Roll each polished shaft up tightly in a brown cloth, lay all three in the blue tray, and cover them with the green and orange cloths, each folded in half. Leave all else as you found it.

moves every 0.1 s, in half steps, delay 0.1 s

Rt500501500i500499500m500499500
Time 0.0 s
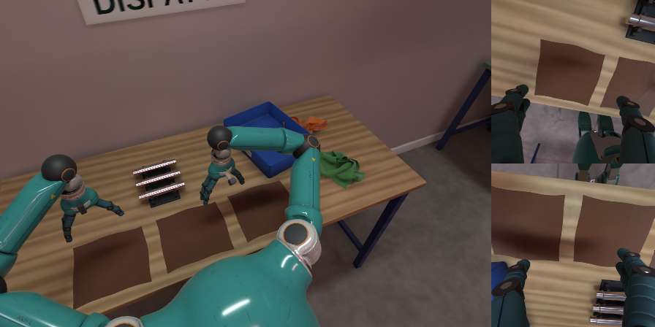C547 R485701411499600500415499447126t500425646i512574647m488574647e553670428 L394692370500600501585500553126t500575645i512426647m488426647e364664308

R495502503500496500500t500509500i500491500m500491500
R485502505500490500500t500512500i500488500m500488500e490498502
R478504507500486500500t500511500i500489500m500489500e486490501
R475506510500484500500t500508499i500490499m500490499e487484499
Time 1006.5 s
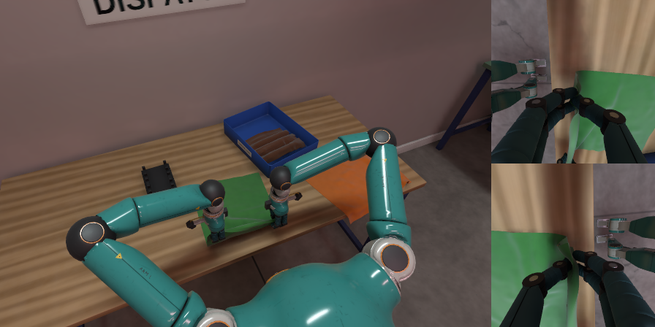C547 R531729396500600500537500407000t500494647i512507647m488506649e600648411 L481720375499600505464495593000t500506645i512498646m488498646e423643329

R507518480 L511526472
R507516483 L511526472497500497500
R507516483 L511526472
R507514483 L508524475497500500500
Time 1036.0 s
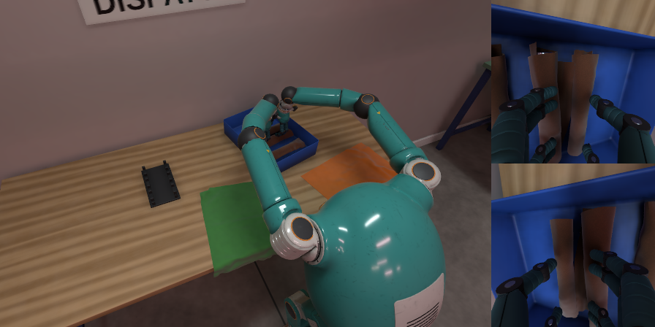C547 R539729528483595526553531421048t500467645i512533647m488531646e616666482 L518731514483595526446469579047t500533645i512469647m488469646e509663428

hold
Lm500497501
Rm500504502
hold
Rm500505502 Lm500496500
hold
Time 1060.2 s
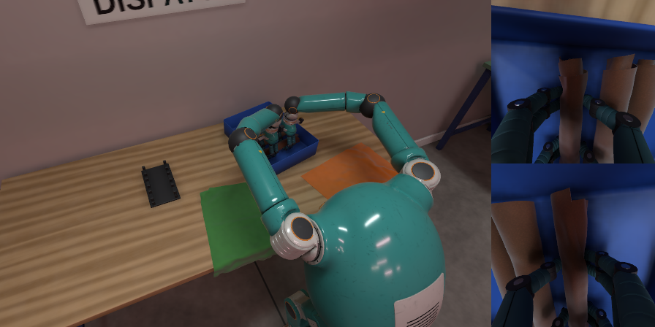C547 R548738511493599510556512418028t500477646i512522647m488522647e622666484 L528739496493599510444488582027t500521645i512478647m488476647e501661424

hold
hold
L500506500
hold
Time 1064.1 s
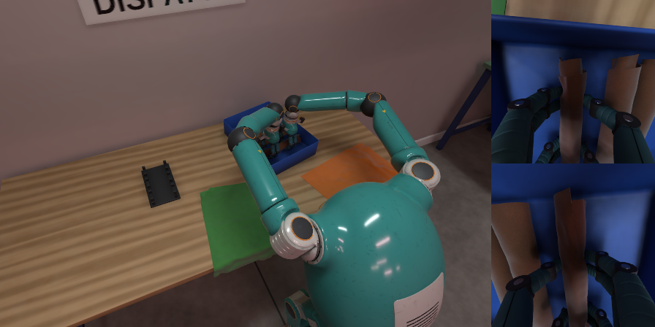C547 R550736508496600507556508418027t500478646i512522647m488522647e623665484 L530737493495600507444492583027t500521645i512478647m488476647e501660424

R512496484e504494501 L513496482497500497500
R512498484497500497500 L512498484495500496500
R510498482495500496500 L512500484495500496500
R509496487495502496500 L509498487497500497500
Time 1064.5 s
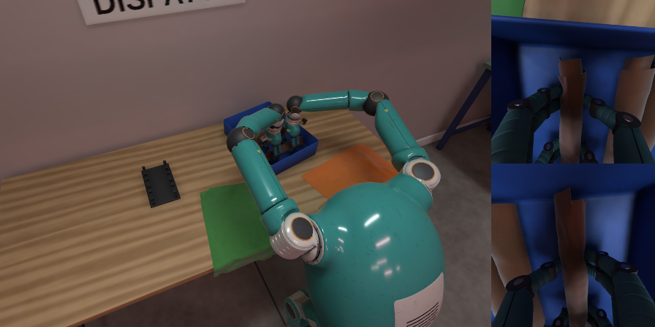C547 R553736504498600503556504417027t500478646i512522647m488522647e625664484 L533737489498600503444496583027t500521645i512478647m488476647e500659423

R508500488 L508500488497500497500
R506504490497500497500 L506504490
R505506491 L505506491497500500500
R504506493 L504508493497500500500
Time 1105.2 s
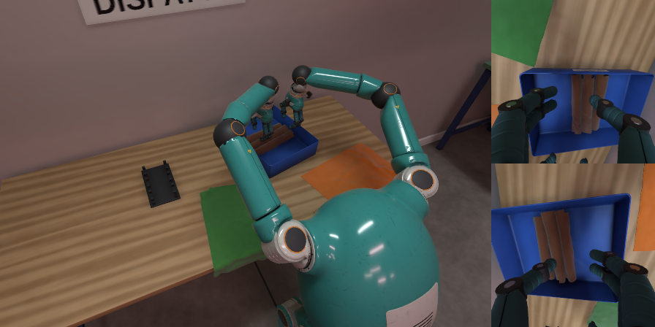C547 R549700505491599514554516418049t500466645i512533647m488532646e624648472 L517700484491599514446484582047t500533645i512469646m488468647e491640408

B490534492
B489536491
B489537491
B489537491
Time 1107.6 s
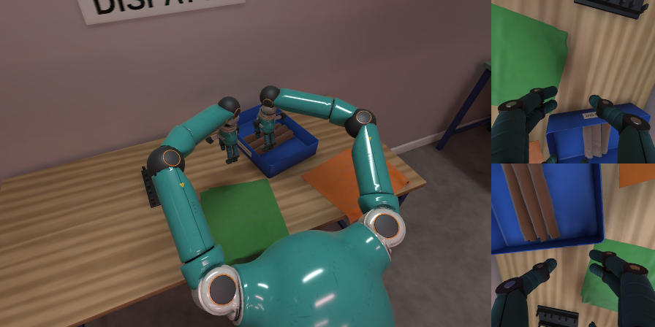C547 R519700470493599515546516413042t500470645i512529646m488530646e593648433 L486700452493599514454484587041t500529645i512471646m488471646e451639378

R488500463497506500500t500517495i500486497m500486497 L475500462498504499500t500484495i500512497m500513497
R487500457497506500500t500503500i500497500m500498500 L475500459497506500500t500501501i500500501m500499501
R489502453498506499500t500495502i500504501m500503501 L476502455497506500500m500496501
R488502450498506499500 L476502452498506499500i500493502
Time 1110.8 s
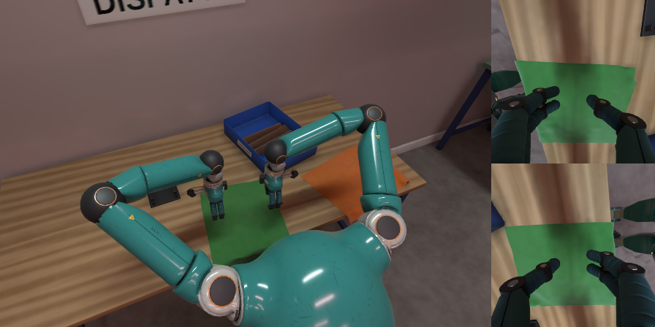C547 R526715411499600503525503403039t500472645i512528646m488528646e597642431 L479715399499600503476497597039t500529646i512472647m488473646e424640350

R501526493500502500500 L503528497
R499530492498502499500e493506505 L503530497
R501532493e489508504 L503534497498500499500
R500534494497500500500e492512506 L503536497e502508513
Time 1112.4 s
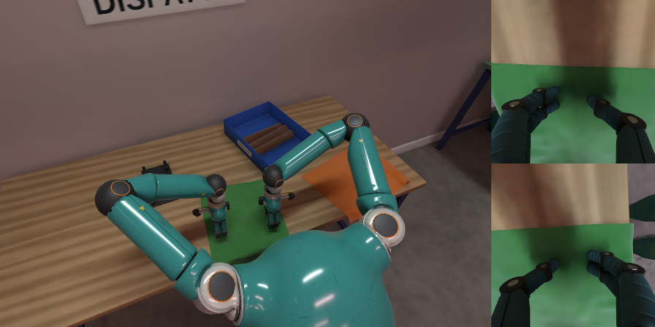C547 R526740409500600500523500403039t500472645i512528646m488528646e590654436 L481741398500600500477500597039t500529646i512472647m488472646e425649360

L500506500
Rm500500501
hold
Ri500500501 Lm500499500
R499506502500500500500t500504500i500497501m500497501 Lt500496500i500504500m500504500
R499506502497500500500i500496500m500496500 Lt500495500i500505500
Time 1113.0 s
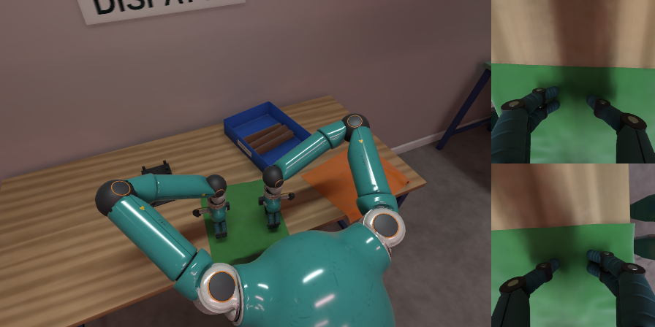C547 R526740409500600500523500403039t500472645i512528646m488528646e590654436 L481741398500600500477500597039t500529646i512472647m488472646e425649360

R499506502496500499500t500505500i500495500m500496500 L500506500497500500500m500504500
Rt500504500i500495500m500495500 Lt500495500i500505500m500505500
R500506500498500499500t500504500i500495500m500495500 L498506499498500499500t500495500i500505500
Rt500504500i500495500 Li500505500m500504500
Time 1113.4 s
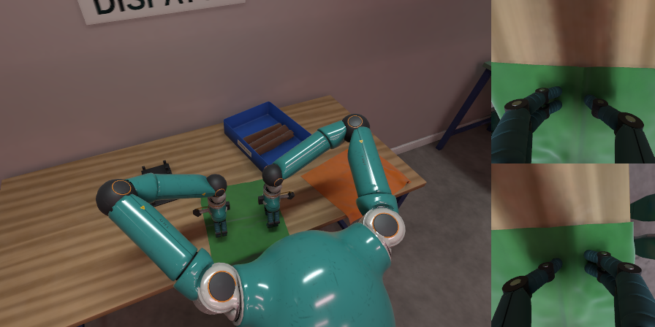C547 R526740409501600498523498403030t500476645i512523647m488523646e590655436 L481741398500600500477500597030t500524645i512477646m488477646e425649361

Rt500504500i500495500m500495500 Lt500495500i500505500m500504500
Rt500504500i500495500m500495500 Lt500496500i500505500m500504500
Rt500504500i500495500 Lt500496500i500505500m500504500
Rt500499500i500495500m500495500 Lt500496500i500505500m500504500
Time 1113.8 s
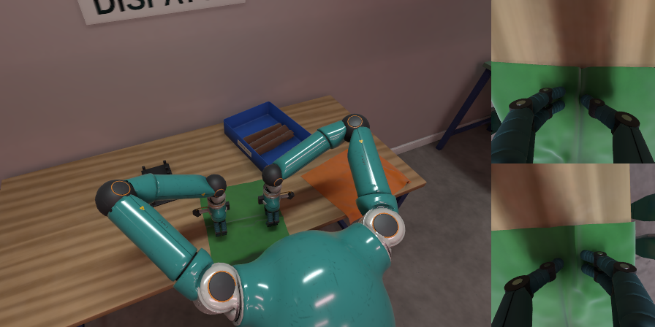C547 R526740409501600498523498403023t500478645i512517647m488518646e590655436 L481741398500600500477500597020t500519645i512482646m488481646e425649360

Rt500499500i500495500m500495500 Lt500496500i500505500m500504500
Ri500495500 Lt500496500m500504500
R501506498i500495500m500495500 Lt500496500i500504500m500504500
Ri500495500m500495500 Li500504500m500504500
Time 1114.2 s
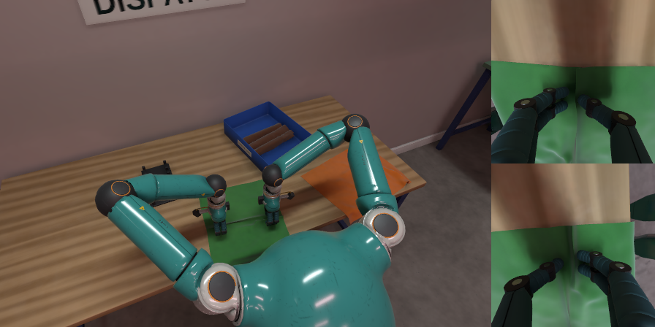C547 R526740409501600498523498403019t500477645i512512647m488514646e590655436 L481741398500600500477500597011t500515645i512487646m488486646e425650361

Ri500495500 Lt500497500i500504500m500504500
Ri500495500m500495500 Lt500497500i500504500m500504500
Ri500495500m500496500 Li500504500m500504500
Ri500495500m500496500 Lt500496500i500505500m500505500
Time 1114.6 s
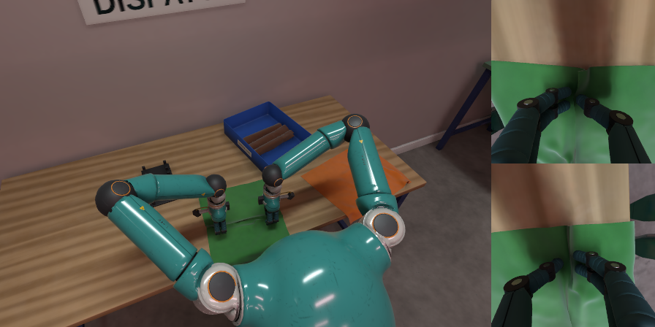C547 R526740409501600498523498403014t500477645i512507647m488508646e590655436 L481741398501600500477501597006t500513645i512490647m488490646e425650361

Ri500495500m500496500 Lt500501500i500505500m500505500
Ri500496500m500496500 Li500505500m500505500
Ri500497500m500496500 Li500505500m500505500
Rm500496500 Li500505500m500505500
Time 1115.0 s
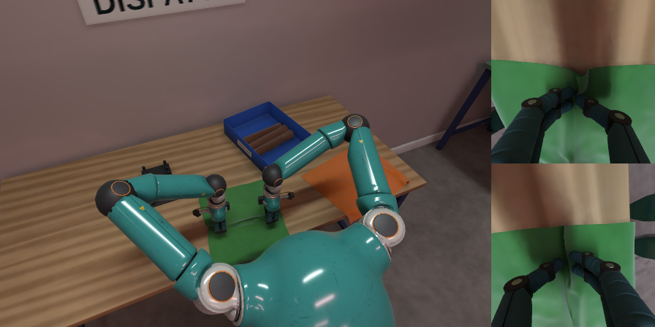C547 R526740409501600498523498403009t500476645i512501646m488504646e590655436 L481741398501600499477501597001t500512645i512494647m488494647e425650361

Rt500503499i500498499m500499499 L499506502i500505500m500505500
Rt500507498i500496498m500497498 Lt500497499i500501499m500502499
Rt500510497i500494497m500496497 Lt500493498i500503498m500504498
Rt500508498m500496498 Lt500490497i500505497m500505497
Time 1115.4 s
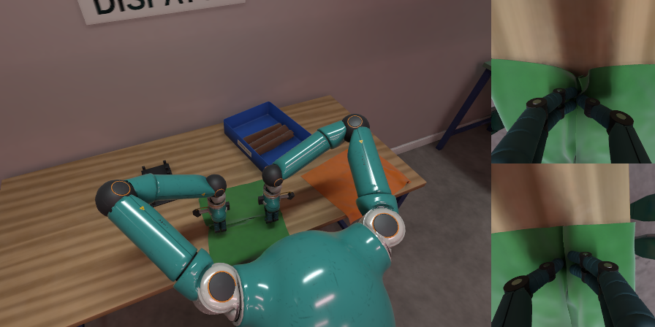C547 R526740409501600498523498403005t500478645i512499646m488501645e590655436 L481741398501600499477501597000t500513645i512498646m488498647e425650361

hold
hold
R501498498 L498500499t500493497
R501494498 L498496499
R500486500t500505499 L500486497
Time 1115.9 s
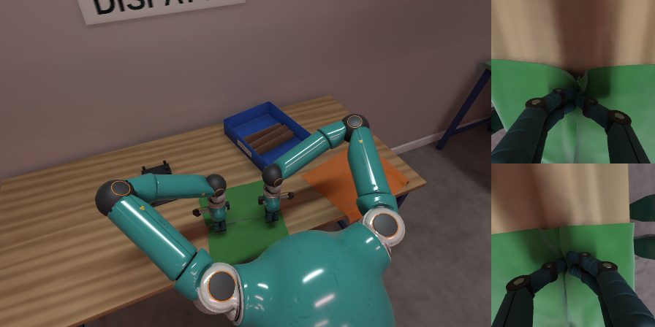C547 R526740409501600498523497403000t500483644i512497645m488500644e590655436 L481741398501600499477501597000t500511645i512498646m488498646e425649360

R500478500m500497499 L501478498m500505498
R500472500502500501500t500504499i500496499 L500474500
R500470500503500500500 L499472502
R499470502t500504499m500496499e507476492 L500470500
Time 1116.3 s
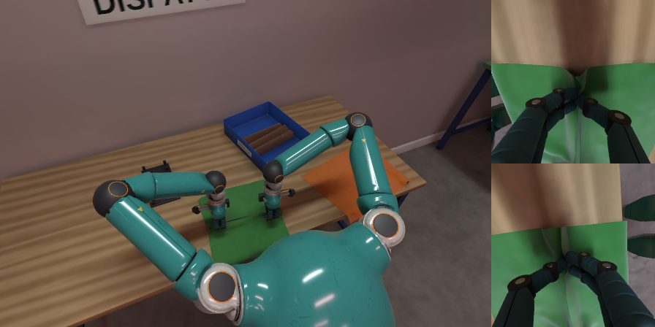C547 R526734409501600499523499403000t500483644i512497645m488499645e592652435 L481736398500600499477501597000t500511645i512498646m488498646e424647358

R499472502502500501500 L500470500e502482489
R500474500t500505499 L501474498
R501476498 L500476500502500501500
R500484500501500498500 L500484500
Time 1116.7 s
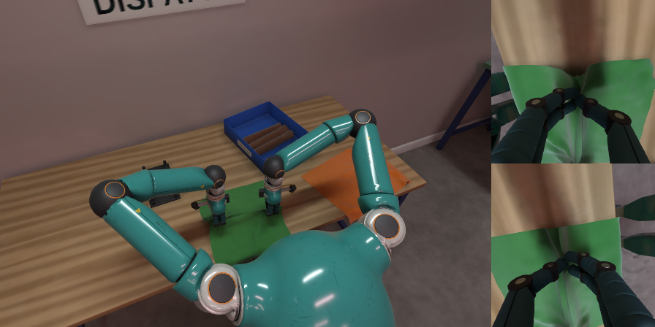C547 R526729409500600499523499403000t500483644i512497645m488499645e593648434 L481730398500600499477501597000t500511645i512498646m488498646e425645356

R499488502t500506498m500496498 L500488500
R500494500 L500494500
hold
hold
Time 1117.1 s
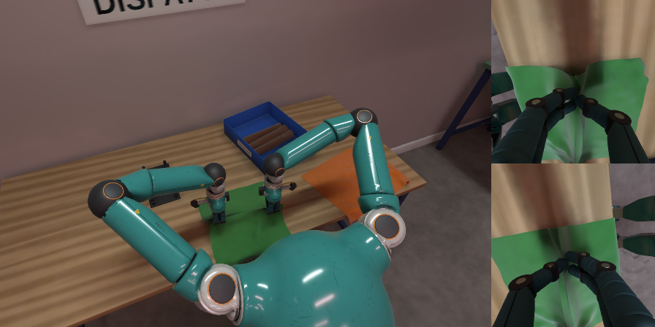C547 R526727409500600500523500403000t500483644i512497646m488499645e593647433 L481728398500600500477500597000t500511645i512498646m488498646e424643355

L500500500
hold
R500500500
R500496500 L500494500
R500490500 L500490500
R500484500 L500486500
R500482500502500501500 L500484500
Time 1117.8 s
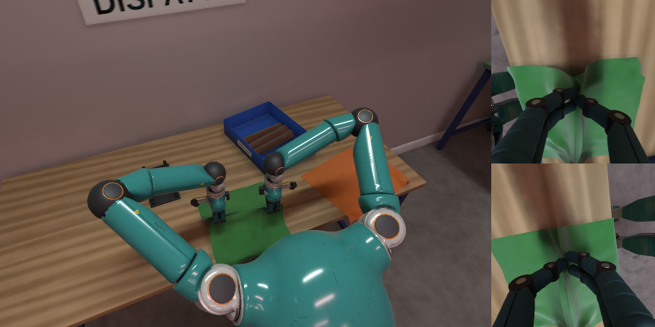C547 R526725409500600500523500403000t500483644i512497646m488499645e593646433 L481726398500600500477500597000t500511645i512498646m488498646e424643355

R499480502 L500480500
R500480500 L500478500
R500478500 L500476500
R499474502 L500474500502500501500
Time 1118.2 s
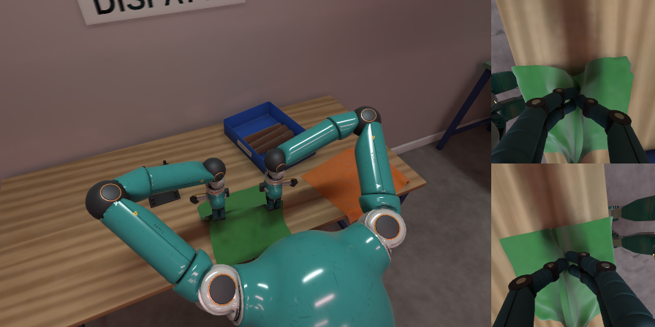C547 R526720409500600501523501403000t500483644i512497646m488499645e595644432 L481721398500600500477500597000t500511645i512498646m488498646e424641353

R499470502 L499472502
R500470500502500501500e505480488 L499472502
R500470500 L502468501501500498500e503486487
R500468500 L500466500
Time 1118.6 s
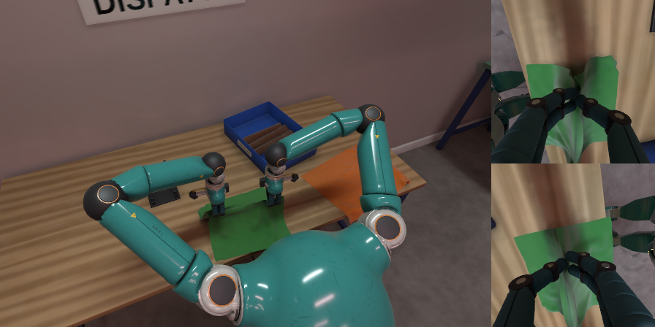C547 R526714409499600501523501403000t500483644i512497646m488499645e596641430 L481715398500600501477499597000t500511645i512498646m488498646e425639350

R499466502501500498500 L500466500
R500464503 L499464502502500501500
R499464502 L499464502
R499462502502500501500 L500464500
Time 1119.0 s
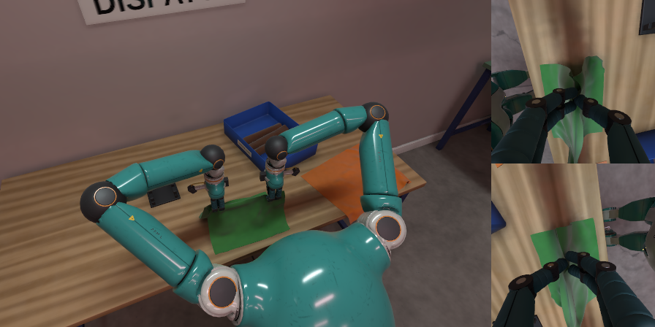C547 R526706409500600502523502403000t500483644i512497646m488499645e597638428 L480707399499600502477498597000t500511645i512498646m488498646e425637348

R499462502 L500462500
R500460503e506480487 L500458503502500501500
R499460504503500500500 L500458503
R500456506 L502456504503500500500
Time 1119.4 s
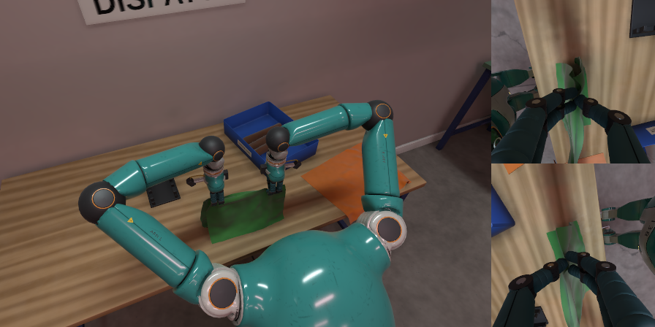C547 R526697410499600503523503403000t500483644i512497646m488499645e599634426 L480698399499600503477497597000t500511645i512498646m488498646e426634346

R502456507503498500500 L505456504503498500500
R504456511504498501500 L505456507503498503500
R504458514 L508458509503498503500e508492507
R505460515502498501500 L509460511
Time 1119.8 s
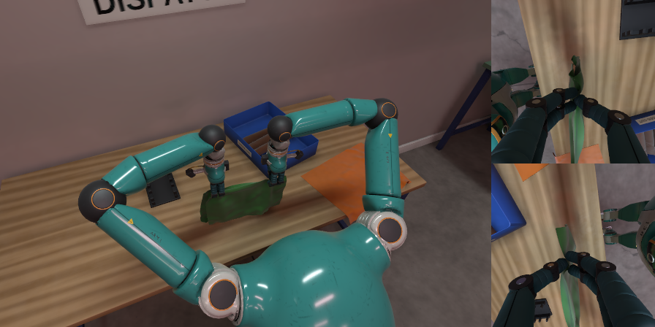C547 R527688412498600506524506403000t500483644i512497646m488499645e600632424 L481689400498600505475494597000t500511645i512498646m488498646e428632346

R505466515502496501500 L509466511502498501500
R505472515503496500500 L509470511503496500500
R505474518504494501500 L511472512503494500500
R508474521504494501500 L512474513503494503500
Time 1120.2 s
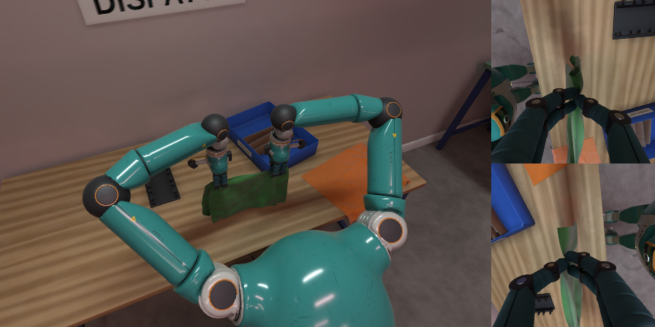C547 R528681415497600507528508404000t500484644i512497646m488498645e603631423 L484682403498600507473493596000t500511645i512498646m488498646e430630348

R511476523503494500500m500497499e514494493 L515474516503494503500
R511476523503494500500 L517476517503492500500e514496518
R512476526503494500500 L517476517503492500500e513502525
R512478529502494501500 L517478520503494500500
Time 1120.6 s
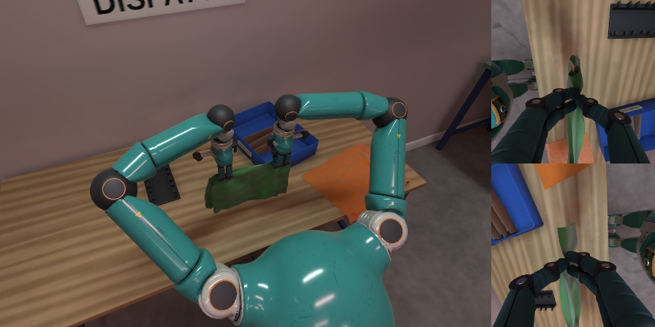C547 R530675420496600509532510406000t500484644i512497646m488497645e605630422 L487676406496600509468490594000t500511645i512498646m488498646e434628352

R515480529502494501500 L520480523502494501500
R516482530503494500500 L520482523502494501500
R516482530503494500500 L521482521503494500500
R516484530503494500500 L523484523503494500500
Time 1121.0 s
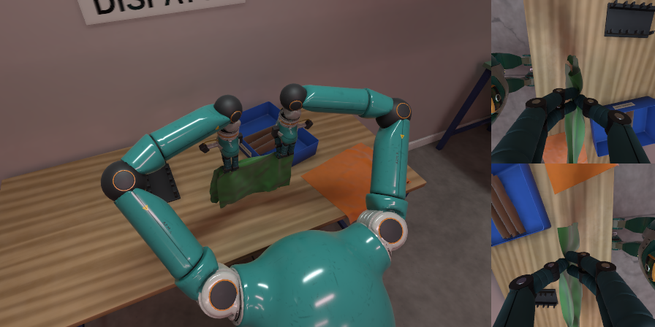C547 R534671427496599510536511407000t500484644i512497646m488497645e609631422 L491672411495599510463489592000t500511645i512498646m488498646e439626356

R515486532503494500500 L521486524503494500500
R516488533502494501500 L521488524502496501500
R518490531502494501500 L521488524502496501500
R516490530503496500500 L523490523503494500500
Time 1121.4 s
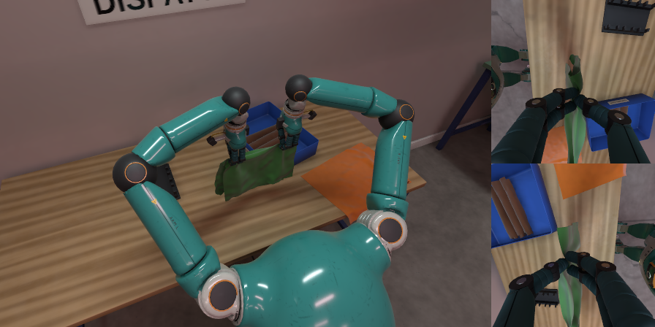C547 R537669433494599511540513409000t500484644i512497646m488497645e611632423 L495669416495599511461488591000t500511645i512498646m488498646e443625359

R515492529503496500500 L521492521503494500500
R515494529 L518494522
R516496527502496501500 L518496522502498501500
R514496526e511500496 L518496519502496501500
